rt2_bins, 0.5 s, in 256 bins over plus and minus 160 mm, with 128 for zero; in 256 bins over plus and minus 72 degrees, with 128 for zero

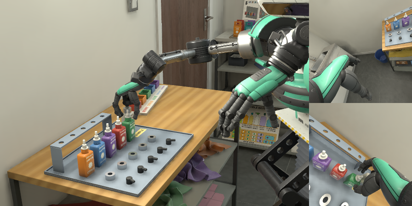R 590 -198 102, 0 0 -100, 81 -58 0, 44, tips 15 17 124, 24 76 126, 6 77 125, -10 40 66, -22 39 59. L 370 364 274, 0 0 -100, -100 0 0, 96, tips 15 12 123, 21 -106 124, 4 -106 125, -13 -107 122, -28 -104 102. Base. Camera 694 1148 636, -14 -93 -34, -99 16 -3

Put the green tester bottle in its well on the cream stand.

0 128 128 106 128 128 128 137 128 128 128 128 128 128 128 128 128 128 128 128 128 128 128 128 128 128 128 128 128 0 128 128 128 128 128 128 128 128 128 128 128 128 128 128 128 128 128 128
